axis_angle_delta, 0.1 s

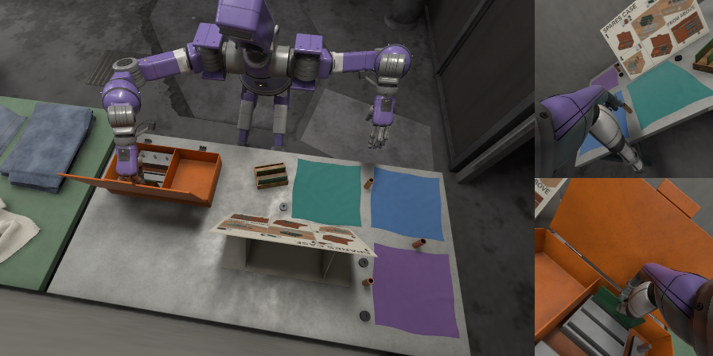R 625 -329 90, 12 1 -99, 98 15 12, 0, tips 15 41 124, 22 54 126, 4 53 125, -13 50 121. L 355 438 157, 0 0 -100, -100 -10 0, 96, tips 15 12 123, 21 -106 124, 4 -106 125, -13 -107 122. Base. Camera 1001 157 955, -46 -6 -89, -14 99 1

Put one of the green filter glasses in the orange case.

right position: 0.0 0.0 -0.5; rotation: -0.03 0.02 1.00 0.5; thumb: 0.0 2.9 -1.5; index: -0.3 -2.1 -1.1; middle: 0.0 -0.5 -0.2; ring: 0.2 -0.5 -0.2
left position: 0.0 0.0 0.0
base: 0.0 0.0 0.0
